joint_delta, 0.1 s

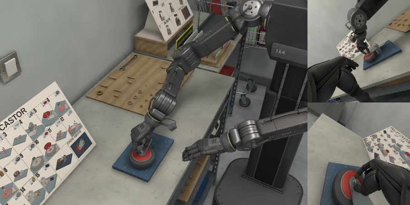R joints 39 41 -40 74 22 -66 56, 619 -380 70, 0 -1 -100, 84 -54 0, 5, tips 8 28 104, 18 53 105, 5 38 55, -8 35 49, -18 34 45. L joints 75 1 -103 56 104 -18 -23, 589 -168 116, 12 -27 -96, -41 87 -29, 81, tips 13 10 103, 18 -89 104, 3 -90 105, -11 -90 102, -24 -88 86. Torso joints 834. Base. Camera 1316 100 938, -68 -41 -61, -52 85 0

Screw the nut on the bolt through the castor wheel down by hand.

R500500500500500500500495t493506500i506495500m500500501r500500501l500500500 B500500500
